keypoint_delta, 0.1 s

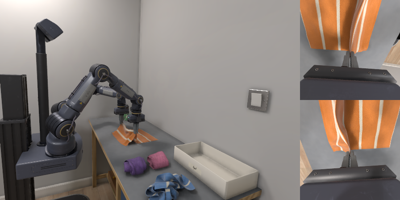R -83 388 1136, -1 100 0, 86 1 52, 3. L -217 388 1350, 0 100 0, -86 0 -52, 2. Base. Camera 1231, 1 14 99, 100 -4 0

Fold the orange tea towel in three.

R515485508496500498504499503 L514484509496501498504501503 B500500500
